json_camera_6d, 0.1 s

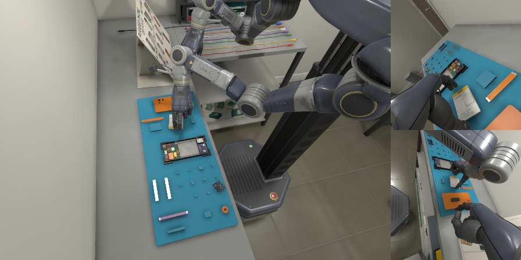R 1 -301 929, 5 43 90, -51 79 -35, 0, tips 33 78 94, 28 109 121, 5 40 64, -10 37 59, -22 38 55. L -72 -53 853, -6 57 82, -3 -82 57, 80, tips 15 1 125, 23 -94 126, 6 -95 125, -10 -41 65, -22 -39 59. Base. Camera 1518, 5 -57 -82
{"right": {"position": [0.001, -0.301, 0.929], "rotation": [0.860, 0.441, -0.259, -0.509, 0.787, -0.349], "gripper": 0.000, "thumb": [0.033, 0.078, 0.094], "index": [0.028, 0.109, 0.121], "middle": [0.005, 0.040, 0.064], "ring": [-0.010, 0.037, 0.059], "little": [-0.022, 0.038, 0.055]}, "left": {"position": [-0.072, -0.053, 0.853], "rotation": [-0.998, -0.005, -0.068, -0.035, -0.818, 0.574], "gripper": 0.080, "thumb": [0.015, 0.001, 0.125], "index": [0.023, -0.094, 0.126], "middle": [0.006, -0.095, 0.125], "ring": [-0.010, -0.041, 0.065], "little": [-0.022, -0.039, 0.059]}, "base": [0.000, 0.000, 0.000]}

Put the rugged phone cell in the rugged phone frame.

{"right": {"position": [0.002, -0.301, 0.928], "rotation": [0.860, 0.440, -0.259, -0.509, 0.787, -0.349], "gripper": 0.000, "thumb": [0.033, 0.078, 0.095], "index": [0.028, 0.109, 0.121], "middle": [0.005, 0.040, 0.064], "ring": [-0.010, 0.037, 0.059], "little": [-0.022, 0.037, 0.055]}, "left": {"position": [-0.072, -0.052, 0.853], "rotation": [-0.998, -0.006, -0.067, -0.034, -0.818, 0.574], "gripper": 0.080, "thumb": [0.015, 0.000, 0.125], "index": [0.023, -0.095, 0.126], "middle": [0.006, -0.095, 0.125], "ring": [-0.010, -0.041, 0.066], "little": [-0.021, -0.039, 0.059]}, "base": [0.000, 0.000, 0.000]}
